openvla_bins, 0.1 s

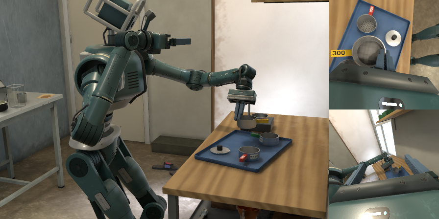R 36 -240 1446, 74 -13 66, 67 21 -71, 110. L 304 35 1751, -23 93 -28, -89 -9 45, 3. Base. Camera 626, -3 -97 -26

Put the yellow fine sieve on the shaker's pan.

128 128 128 128 128 128 255 131 125 130 127 114 123 0 128 128 128
